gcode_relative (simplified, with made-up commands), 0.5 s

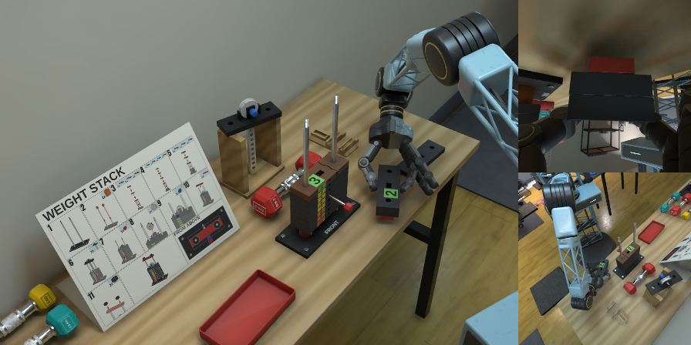R 680 -28 59, -66 51 -55, -62 -79 1, 48, tips 0 -37 175, 30 103 173, 0 35 178, -30 108 170. Camera -248 825 1186, 67 -35 -66, -49 -87 -4

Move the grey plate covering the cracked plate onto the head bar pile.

G91 G1 X-0.6 Y-0.4 Z-0.7 A0.0 B0.0 C0.0 S54.3
M100 (thumb) 0.0 -12.4 2.2
M100 (index) 0.0 0.0 1.0
M100 (middle) 0.0 17.6 3.7
M100 (ring) 0.0 0.8 -1.2
